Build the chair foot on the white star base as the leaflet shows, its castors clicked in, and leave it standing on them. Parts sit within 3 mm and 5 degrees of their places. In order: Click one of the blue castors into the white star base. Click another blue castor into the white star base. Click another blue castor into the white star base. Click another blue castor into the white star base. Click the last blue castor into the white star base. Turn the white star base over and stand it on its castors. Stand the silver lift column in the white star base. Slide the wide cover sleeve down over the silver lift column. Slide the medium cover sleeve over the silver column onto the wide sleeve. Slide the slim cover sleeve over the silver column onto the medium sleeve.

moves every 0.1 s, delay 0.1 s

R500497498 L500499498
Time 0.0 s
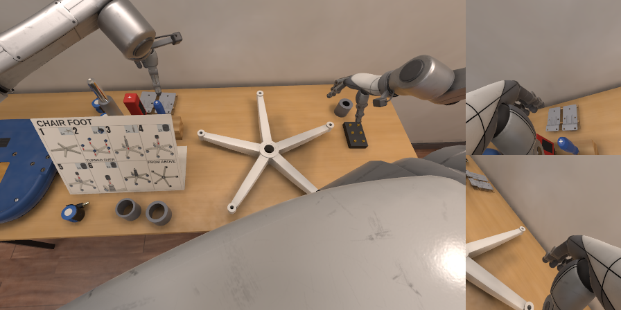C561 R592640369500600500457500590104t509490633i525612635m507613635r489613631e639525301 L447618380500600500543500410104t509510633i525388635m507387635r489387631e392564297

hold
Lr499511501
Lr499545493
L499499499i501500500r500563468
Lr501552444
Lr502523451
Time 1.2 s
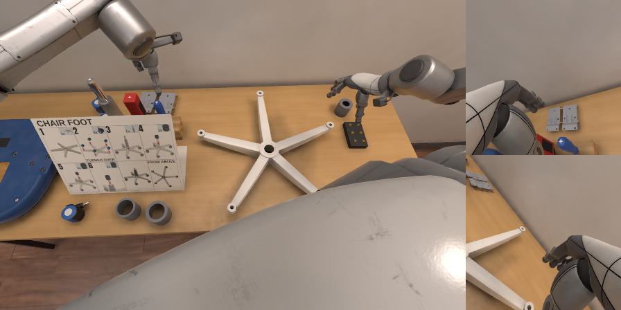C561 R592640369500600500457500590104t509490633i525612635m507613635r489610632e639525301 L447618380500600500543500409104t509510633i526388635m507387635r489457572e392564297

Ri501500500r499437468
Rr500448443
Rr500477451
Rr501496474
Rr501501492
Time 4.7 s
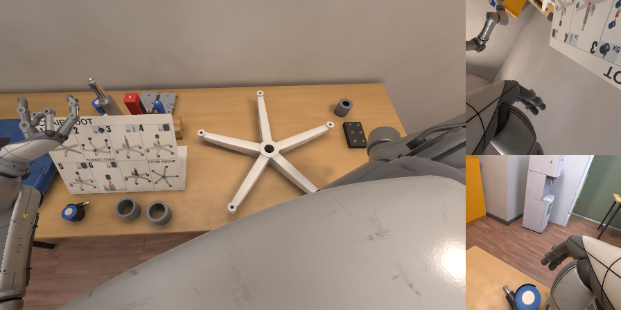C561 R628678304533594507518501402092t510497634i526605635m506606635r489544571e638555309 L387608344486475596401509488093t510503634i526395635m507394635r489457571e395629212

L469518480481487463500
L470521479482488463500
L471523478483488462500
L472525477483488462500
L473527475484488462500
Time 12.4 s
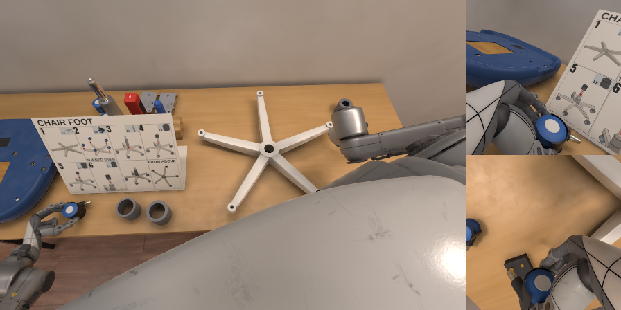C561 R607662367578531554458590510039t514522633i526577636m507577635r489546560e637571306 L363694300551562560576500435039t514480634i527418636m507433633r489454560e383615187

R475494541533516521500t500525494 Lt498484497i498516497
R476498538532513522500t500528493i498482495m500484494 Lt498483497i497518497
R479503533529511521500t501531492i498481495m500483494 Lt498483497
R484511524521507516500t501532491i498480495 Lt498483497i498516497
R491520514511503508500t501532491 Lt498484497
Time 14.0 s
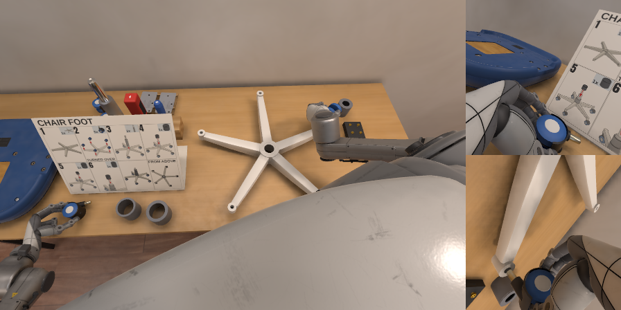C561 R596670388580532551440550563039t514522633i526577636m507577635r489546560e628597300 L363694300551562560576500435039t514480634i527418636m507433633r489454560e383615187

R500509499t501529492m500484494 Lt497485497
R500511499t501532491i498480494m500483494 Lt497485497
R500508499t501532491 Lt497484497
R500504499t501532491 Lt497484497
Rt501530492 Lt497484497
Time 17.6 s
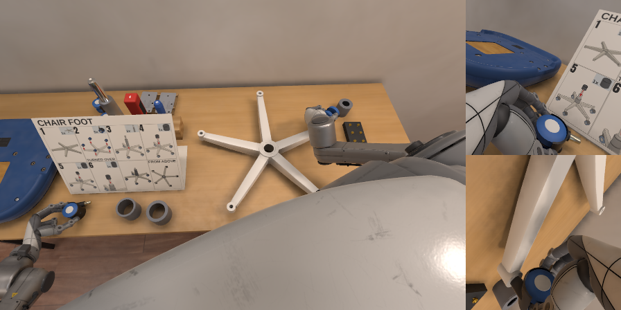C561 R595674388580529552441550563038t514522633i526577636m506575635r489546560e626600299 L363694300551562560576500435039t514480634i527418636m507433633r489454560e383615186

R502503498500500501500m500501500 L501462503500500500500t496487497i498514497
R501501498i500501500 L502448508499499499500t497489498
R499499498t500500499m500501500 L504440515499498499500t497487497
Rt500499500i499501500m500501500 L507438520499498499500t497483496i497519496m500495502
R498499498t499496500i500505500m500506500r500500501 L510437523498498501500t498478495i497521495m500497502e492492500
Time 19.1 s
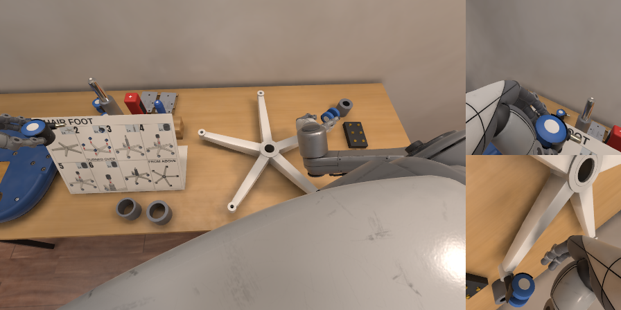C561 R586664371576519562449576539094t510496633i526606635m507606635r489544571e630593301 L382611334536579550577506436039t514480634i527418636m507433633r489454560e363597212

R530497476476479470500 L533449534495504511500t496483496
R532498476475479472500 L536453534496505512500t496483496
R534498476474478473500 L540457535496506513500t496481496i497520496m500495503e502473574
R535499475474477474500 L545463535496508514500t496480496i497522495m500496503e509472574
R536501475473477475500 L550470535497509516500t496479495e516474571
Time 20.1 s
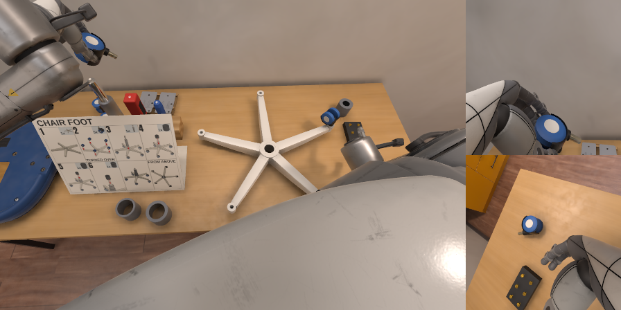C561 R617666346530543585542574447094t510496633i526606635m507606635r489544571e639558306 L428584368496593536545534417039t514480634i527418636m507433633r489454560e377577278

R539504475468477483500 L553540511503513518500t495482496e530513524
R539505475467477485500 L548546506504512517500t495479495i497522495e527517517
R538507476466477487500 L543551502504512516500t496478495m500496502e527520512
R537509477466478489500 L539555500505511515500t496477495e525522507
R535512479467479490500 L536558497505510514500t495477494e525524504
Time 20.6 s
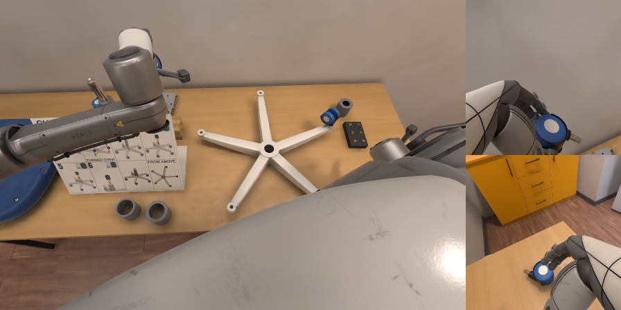C561 R636671333515581557580524445094t510496633i526606635m507606635r489544571e639547307 L453606373474586545512549414038t514480634i526418636m507433633r489454560e392586287

R529515484473483493500 L533560495505510513500t495477494i498521495e525525502
R520519490483490496500 L529561494504509512500t495478495e525525500
R512517495492496498500 L525563493504508512500t495478495e525526498
L522564491505508511500t495478495e525526496
R501501498 L517563490505508510500t495478495i497519496e524525494
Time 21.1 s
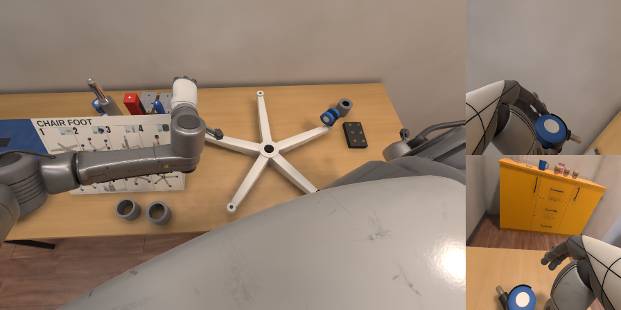C561 R648680326513595530591500459094t510496633i526606635m507606635r489544571e639551308 L468638371463573557486556419038t514480634i527418636m507433633r489454560e405599287

L511560489504507509500t495479495e523524493
L506553490503505508500t495479495e520521492
L502542493502503505500t495479495i498520495e517517493
L499526496t494479495i498521495e511510496
L499512497t494479495
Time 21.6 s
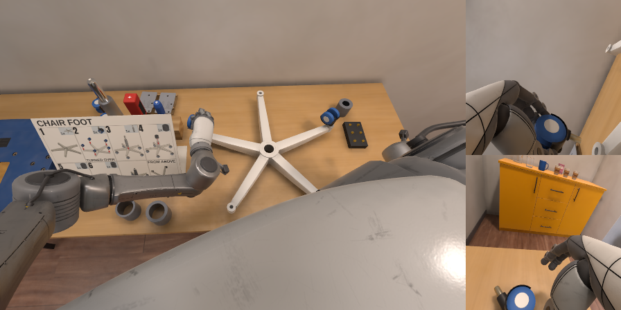C561 R648680326513595530591500458094t510496633i526606635m507606635r489544571e639551308 L473665368459564565471559424038t514480634i527418636m507433633r489454560e414609283

L499501498500500500500t494478495i497520496
Lt495485497i498516497m500495502
Lt495485497
Lt495485497i498518496
Lt495484497
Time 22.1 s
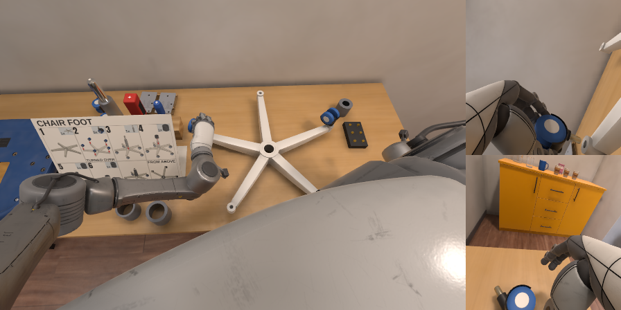C561 R648680326513595530591500458094t510496633i526606635m507606635r489544571e639551308 L473666368459564565471558424039t514480634i527418636m507433633r489454560e414609283

L499499499t495484496i497519496
Lt495483496
Lt495482496
Lt495480496i498520496m500495503
Lt495478495i498521495
R500501500t500503500i500497500m500498500 Lt495478495
R501511504t501506500i500494500m500494500 L499500499500500502500t494479495
R502522508500499500500t501509500i500491500m500491500 L500502499500500503500t494480496
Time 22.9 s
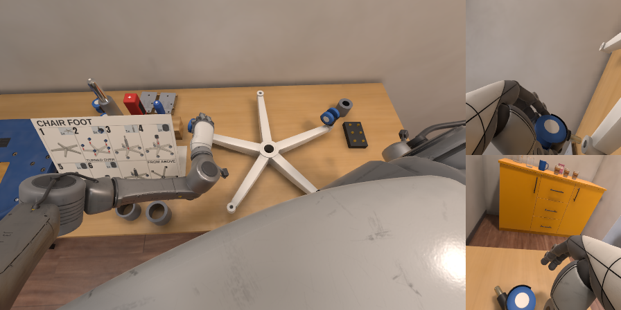C561 R648681326513595530591500458090t510498634i526603635m507605635r489544571e638553308 L472666368459564565471558424038t514480634i527418636m507433633r489454560e414609283

R503528510t502510500i500490500m500490500 L500504500t494480496i497520496
R503527509t502510500i500490500m500490500 L500505499t494480496
R502521507t502511500i500490500m500489500 L500506498t494480496i497519496
R501515504t502511500i500489500m500489500 L500508498t494481496i498518496
R501507502t502511500i500489500m500489500 L499509499t494482496i498517496
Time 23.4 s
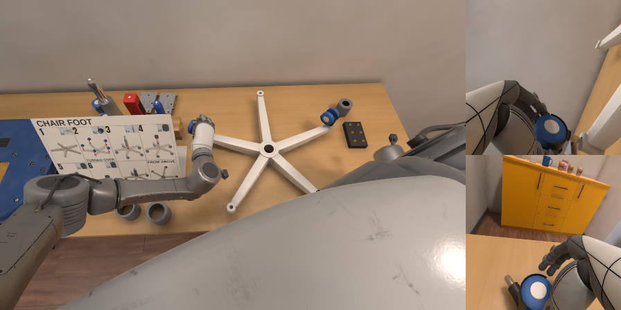C561 R649694331513595530591500459058t513513634i526588635m507588635r489544571e636565309 L472669368457563565469558424039t514480634i526418636m507433633r489454560e416611282

Rt502510500i500490500m500490500 L499509499t494483497i498516497
Ri500495500m500495500 L500506499t495484497i498517497
Rt500504499i499497499m500498499 Lt495484497i498518496m500494502
Rt501521496i498490498m500491497r500500497 Lt495484497
Rt503535489i498482495m499483494 Lt495484497
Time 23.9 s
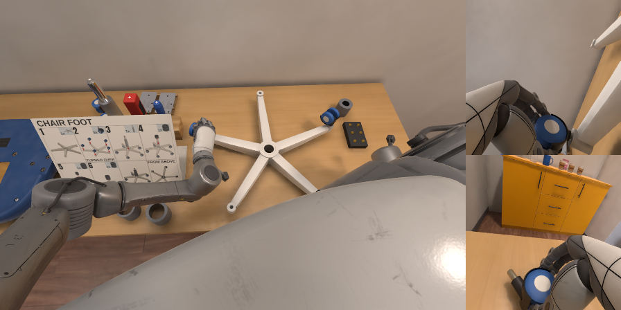C561 R650695332513595530591500459042t514521634i526579635m507579635r489544571e636566309 L472673368457563565469558424039t513481634i527418636m507433633r489454560e417612281

Rt503538487i498479494m499481493r500500497 Lt495484497
Rt503538487i497476494m500479493r500500497 Lt495484497
Rt503538486i496475493r500500497 L499499498t495483497
Rt503537486r500500497 L497503498500500498500t495483497
Rt503534489i497477494m500482494r500501497 L495508498500500496500t495483497
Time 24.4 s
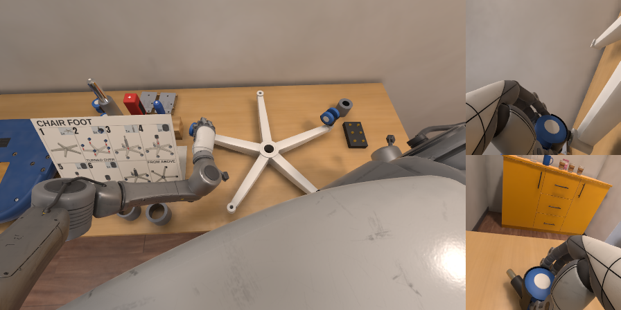C561 R650695332513595530591500459037t514525633i527579635m506577635r489544566e636566309 L472673368457563565469558424039t513481634i527419636m507433633r489454560e417612281

Rt502529491i497480495m500484494r500501497 L493512499500500494500t495484497
Rt501526493i497482496m500486495r500501497 L492514500499500493500t495482496i497519496e500502498
Rt501523494i497483496m500487496r500501497 L492514501498500493500t495483496i497518496
Rt500521495m500488496 L493513501498500494500t494483496
Rt500519496m500489497r500501499 L495513500498500495500t494482496i498519496
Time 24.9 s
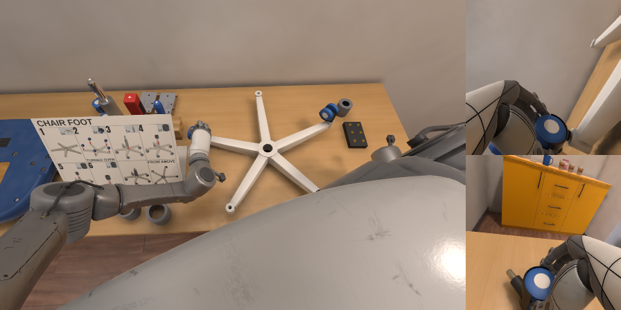C561 R650695332513595530591500459038t514525633i527580636m506577635r489546561e636566309 L469680369464568564476559423039t514480634i526418636m507433633r489454560e416613280

Rt500519496i497484497m500490497 L496512501498500496500t494481496
Rt501522494i497483496m500489496 L498512502497500498500t494480496i498520496m500495503
Rt501525494 L498514502495500500500t494478495i497522495m500497503
Rt501526493i497482495m500488496 L498515502t502473494i497522496m500507498
Rt501528493i497481496m500487496 L498513501t503470492i498525495m500510497
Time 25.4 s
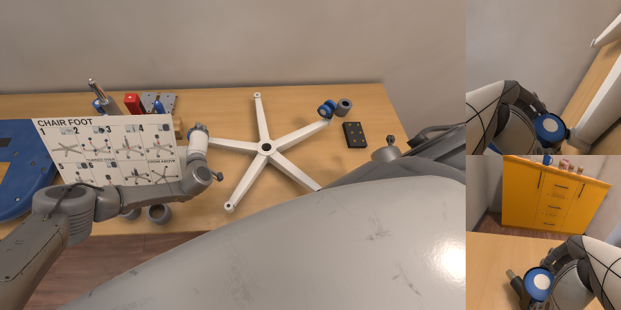C561 R649695332513595530591500459038t514524633i527579636m506576635r489546561e635566311 L468684371467572561478557421039t514477633i526415636m506430633r489454560e417614281

Rt501527493 L498507499500500499500t503468490i498527494m500512496
Rt501527493 L499500497502500499500t503468490i498528494e498499501
Rt501525493i497482495m500488496 L501493497502500502500t503468490m499513496
Rt501523494i497483495m500489496 L504487498502500505500t503469490m499511496
R500499498t500522495i497484496m501490497 L507481496503500508500t502473492i497523495m499507497
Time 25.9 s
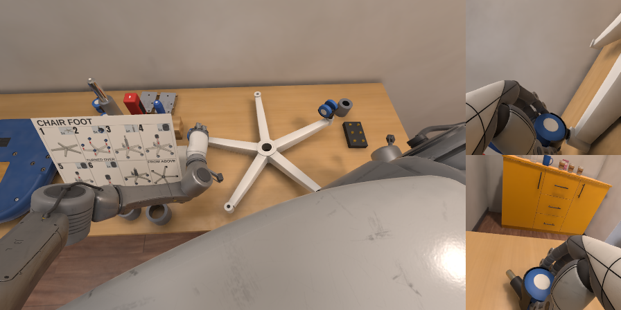C561 R650695332513595529591500459038t514524633i527579636m506576635r489546561e636566309 L469682369466570563477559423038t514478634i527416636m507431633r489454560e417613280

Rt500521495 L508479495503500509500t502478495i497520496m500505499
Rt500522495 L509480496502500510500t502482496i498518497m500503500
Rt500521495 L508482497502500509500t501484497i498517497m500501500
Rt500521495 L505488498t501485497i498516497
Rt500521495 L501494499501500502500t501486498i498515498m500499501
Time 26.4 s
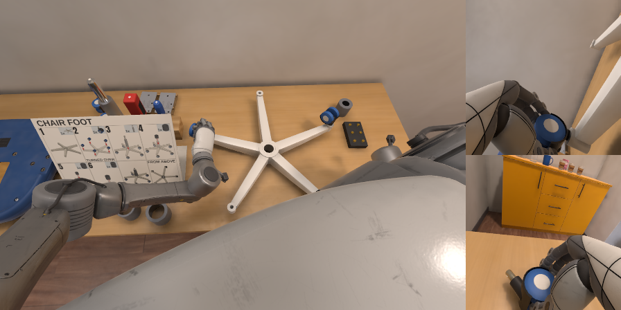C561 R650695331513595530591500459038t514523633i527579636m507576635r489546561e636566309 L473673367457562566469558425039t514479634i527417636m507432633r489454560e418612281

Rt500522495 Lt502481496i498516497m500501500
Rt500522495 Lt502478495i498517497m500502500
R500497499t500522495 L499499498t502483497i498513498m500501500
R500485499t500522495 L498502498t500495500i499504500
R499473498501501499500t500522495 L497504499500500498500t500501500i500499500m500499500
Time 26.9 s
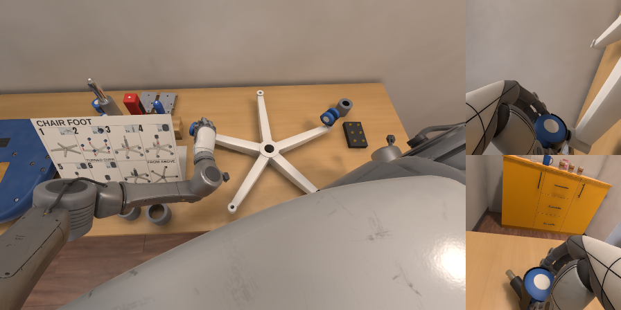C561 R649694331513595530591500459038t514523633i527579636m507576635r489546561e636564309 L473672367456561566469558425039t514479634i527417636m507432633r489454560e418612281

R496469497506509499500t500522495
R493473496513519499500t500522495 L499500498t500501500i500499500m500498500
R491478495518528499500t500522495 L500498497i500499500
R490482495522533498500t500522495 Lt500503500i500497500m500496501
R489485495523536497500t500522495 L501497497t499505499i500495499m500488501r500501503
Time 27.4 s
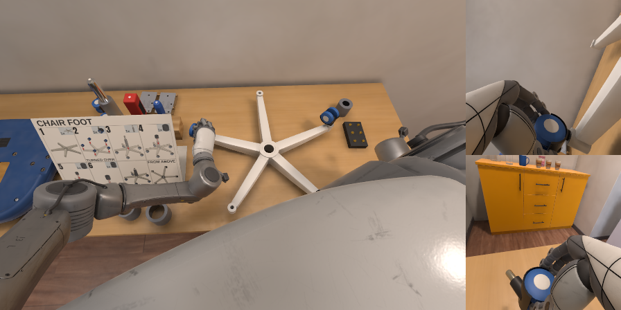C561 R648682331523589540579507439038t514523633i527579636m507576635r489546561e638556309 L472674367457562566470559425042t513482634i527415636m507432633r489454560e418613281

R488487494523537496500t500522495 L502495495t499507500i499494499m500476502r500502506
R487488493523536495500t500522495 L506490489t499508500i499493499m500471501r500503507e499497502
R487488492523536494500t500522495 L511483482t498509500i499492500m500469500r500501507e497497501
R486488492522537494500t500522495i497483496 L515474474t498509500i499491500m500486500e495498500
R485489493522537493500t500522495 L515466470t499506500i500495500m500499501r500500503e493499499
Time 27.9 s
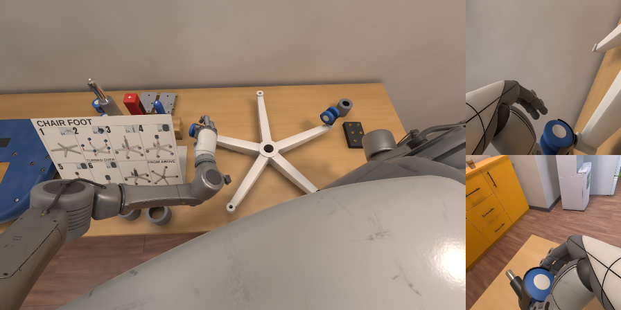C561 R643673328563564544524538411038t514523633i527579636m507576635r489546561e637558309 L476669362457562566470559425078t511493634i526402636m507397634r489456569e416612281

R485490493522537492500t500522495 L504456473500496497500t500502500i500501500m500506501e486496498
R485490493521537491500t500522495 L489448478499492493500i500502500e480493496
R484490492520537490500t500522495 L477446481498489490500e475492494
R483491492520537489500t500522495 L469448481498488489500e474493491
R483492491520537488500t500522495 L463451481498486488500e473495487
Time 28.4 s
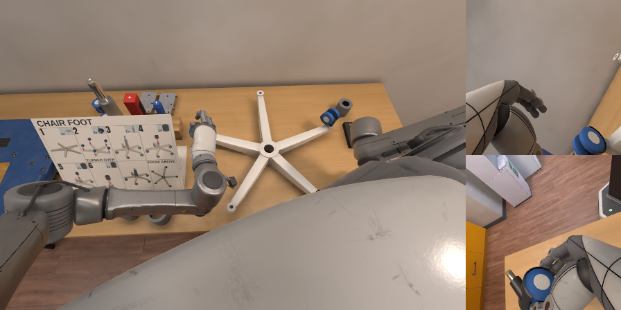C561 R636668323591540511478569431038t514523633i527579636m507576635r489546561e636561311 L473645350458569559485559421080t511497634i525401636m507401635r489457571e404609278

R483491491519537488500t500522495 L458455481499485488500e474496484
R483492491518537487500t500522495 L454460481500485487500r500500501e473497481
R482492491517537486500t500522495 L451464480501484486500e474501475
R481492491516538484500t500522495 L447471479501484486500e478511463
R481493491515538483500t500522495 L444477478502483486500
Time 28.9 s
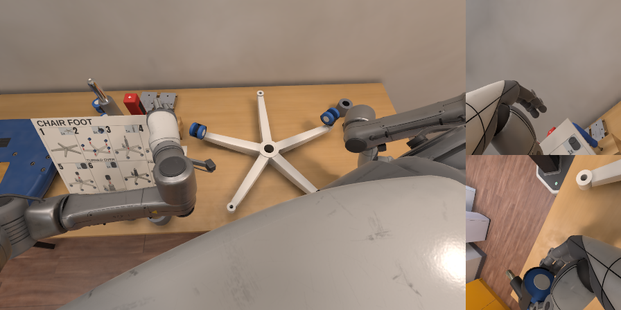C561 R627663317589522459467592478038t514523633i527579636m507576635r489546561e635563312 L450624340463580548519557420080t511497634i525401636m507401635r489457572e390609265

R481494491514537482500t500521495 L441485478503483486500
R480493491514537482500t500521495 L440490478504483486500e473500457
R479494492513537481500t500522495 L439498478504484486500e472497454
R479494492511536479500t500522495 L440503478505484487500e474496450
R479495492510536478500t500522495 L441507478505485488500e477494448
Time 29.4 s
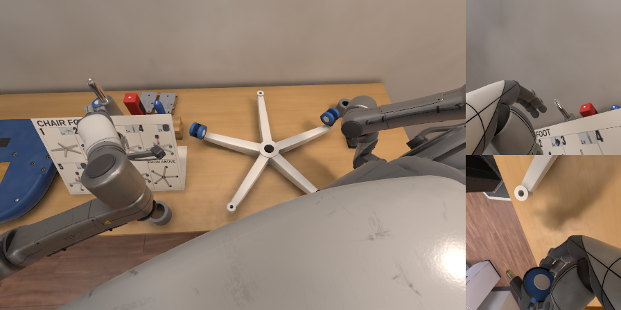C561 R615660312550513415498599514038t514523633i527579636m507576635r489546561e635562312 L421619330472586542554550433080t511497634i525401636m507401635r489457572e376610241

R479495492509536478500t500522495 L446508479505487490500e479490451
R479496492508536477500t500522495 L456505481504491494500e482488459
R479496493506536475500t500522495 L468501486e486487471
R479497493504535474500t500522495 L483499492501499500500e491491485
R479498493503534474500t500522495
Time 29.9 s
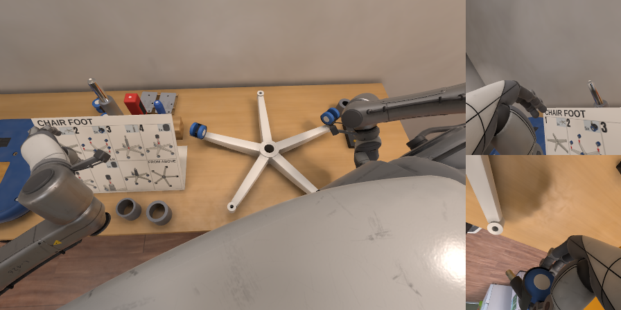C561 R603658308501515401544589514038t514523633i527579636m507576635r489546561e636561313 L400622322477587543570546445080t511497634i525401636m507401635r489457572e369605224

R480500494502532474500t500522495
R481501494501531473500t500522495 L500499499
R483504495500528475500t500522495
R485507495499523478500t500522495
R488515496499515486500t500522495
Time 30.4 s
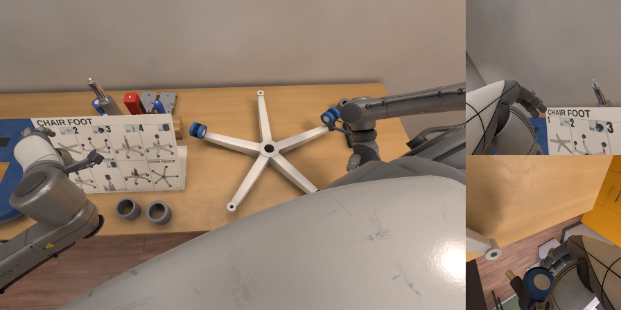C561 R591659306457529414579559480038t514523633i527579636m507576635r489546561e636561313 L398622321477587544570546446080t511497634i525401636m507401635r489457572e367604222

R492522497499506494500t500522495
R496516498t500522495
R499506498500500500500t500522495
Rt500522495
Rt499522495
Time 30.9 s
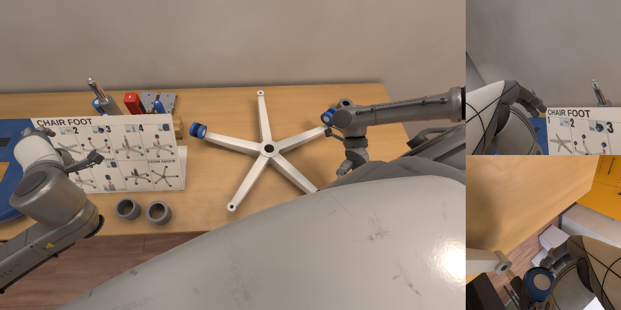C561 R587667305450533420582548468038t514523633i527579636m507576635r489546561e634569313 L398622321476587543570546446080t511497634i525401636m507401635r489457572e367604222

Rt499522495
Rt499522495
Rt499522495 L499500499
Rt499522495
Rt499522495
Rt499522495 L500500498
Rt499522495
Rt499522495
R499501498t499522495
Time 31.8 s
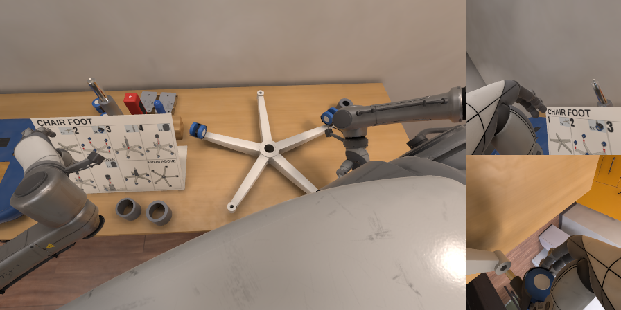C561 R588667305450533420582548468038t514523633i527579636m507576635r489546561e634569313 L398622321477587544570546446080t511497634i525401636m507401635r489457572e367604222

R498503498t499522495
R498505498t499522495
R499504499t499522495
R499505499t499522495
R499507499t499521495i496482495
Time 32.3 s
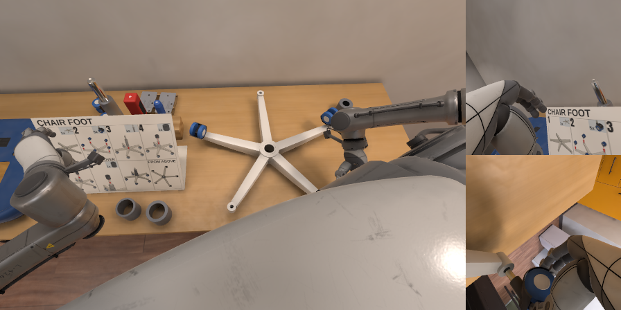C561 R587669305450533420582548468038t514523633i527579636m507576635r489546561e633571313 L398622321477587544570546446080t511497634i525401636m507401635r489457572e367604222

R500510499t499521495
R500510499t499522495
R500508499t500523495
Rt500524494i497481495m500489497
Rt500525494
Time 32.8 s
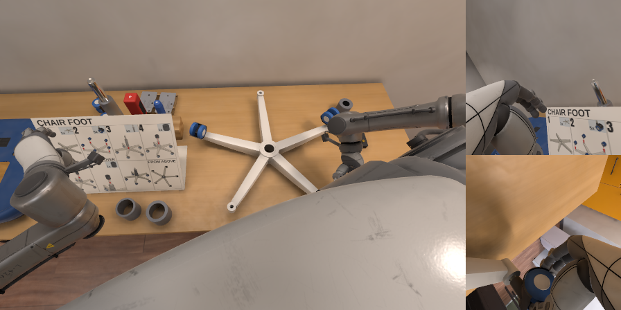C561 R587674305450533420582548468038t514523634i526578636m507576635r489546561e632575313 L398622321477587544570546446080t511497634i525401636m507401635r489457572e367604222

Rt500525494
Rt499524494
R500502498501500500500t499524494i497482495
R501506496503500501500t499523495m501490497
R502511495505500502500t499523495
R503514494506500503500t499523495
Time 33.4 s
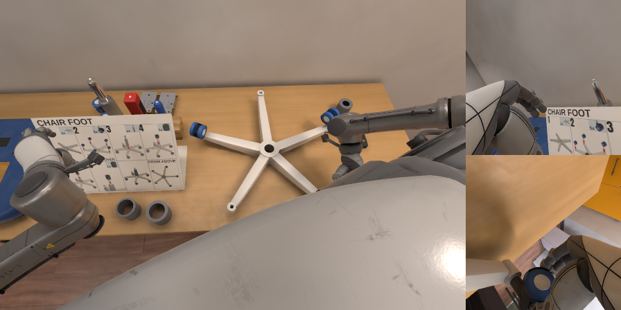C561 R587676304449535421581549469038t514523634i526578636m507576635r489546561e633575312 L398622321477587544570546446080t511497634i525401636m507401635r489457572e368604222

R503515494506500504500t499523495
R504515494506500504500t499523495
R503515496505500503500t499523495
R501513496504500502500t499524495
R499512497502500499500t499524495
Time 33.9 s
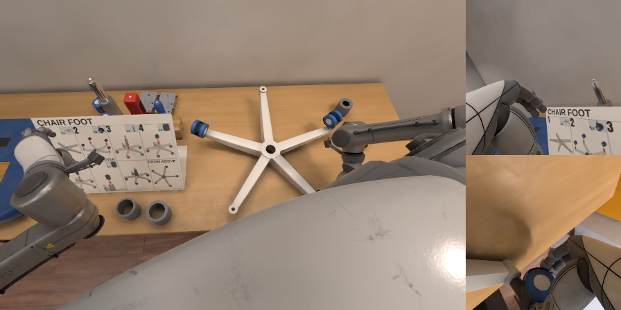C561 R589684302447538424578557474038t514523634i526578636m507575635r489546561e634578308 L398622321477587544570546446080t511497634i525401636m507401635r489457572e367604222

R498511497500500497500t499524495e494510503
R497511498500501496500t502528493i499486497m499489496
Rt503534491i499486496m499488495
R497505500500500499500t505542487i499484495m499486494
R498500501500500501500t506547484i498482494m500485494
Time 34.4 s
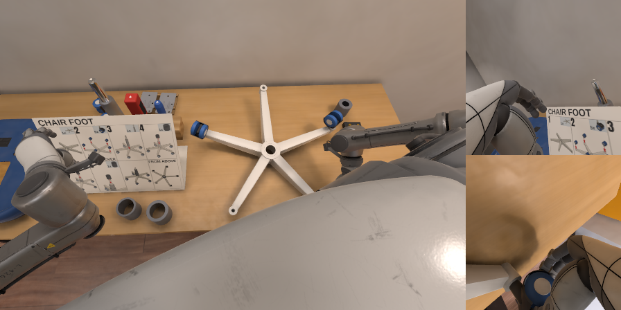C561 R590687302448540425579556475038t513518634i525573635m506571634r489546561e633579310 L398623322477587544570546446080t511497634i525401636m507401635r489457572e368604223

R498494501500500501500t505547484i498481494
R498488502498500500500t505544486i497480494
R496482503495500497500t503536490i497481495m500485494
R495478504493500495500t502527493i498484496m501488495r500501499
R494477505493500494500t501519497i498488497m501491497
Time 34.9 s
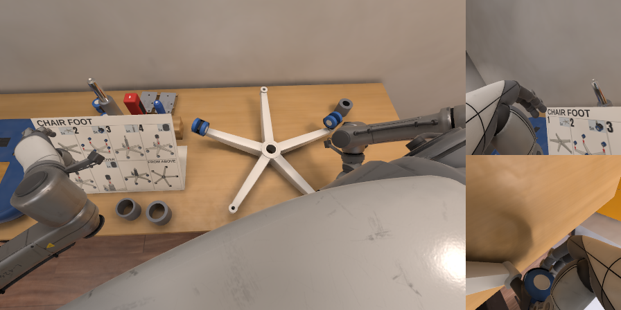C561 R588681303448537423579554472037t514523633i526578636m506575635r489546560e633576311 L398622321477587544570546446080t511497634i525401636m507401635r489457572e367604222

R494477506493500494500t501513498i499490498m501494498
R496482505495500496500t500510499i499492498m501495498
R498490502t500509499m501496498
R499496500499500500500t501513498i498488497m500493497
Rt501518497i498485497m500490497r500499501
